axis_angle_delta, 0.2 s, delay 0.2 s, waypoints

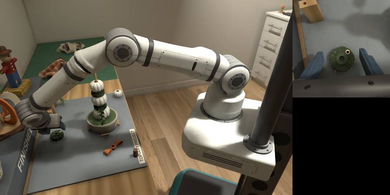R 692 288 62, 27 -51 -82, -88 -48 0, 67. Base. Camera 41 760 668, 35 -76 -55, -91 -41 -2

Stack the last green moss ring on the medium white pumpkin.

position: 0.0 0.0 -2.2; rotation: 0.59 -0.54 0.60 0.1
base: 0.0 0.0 0.0
